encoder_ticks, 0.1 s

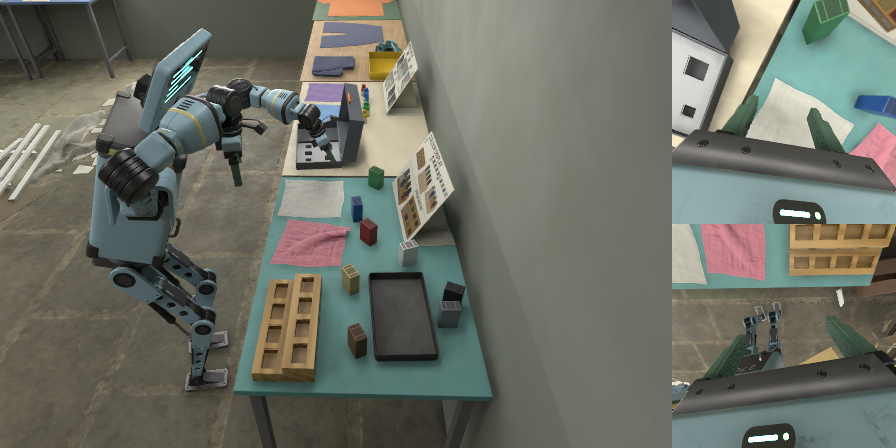R joints 12 133 47 111 -39 97 -132, 339 -269 1264, 0 0 -100, 0 -100 0, 110. L joints 118 33 -103 72 80 -65 48, 686 246 961, 39 3 -92, 7 -100 0, 69. Torso joints 440. Base. Camera 432 -1396 1975, 12 76 -64, 98 -18 -2
2183,3564,2583,3315,1601,3151,541,110,3390,2419,875,2871,2962,1304,2592,69,440,0,0,2048

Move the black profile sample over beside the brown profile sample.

2183,3564,2583,3315,1601,3151,541,110,3387,2420,873,2871,2955,1308,2593,66,440,0,0,2048
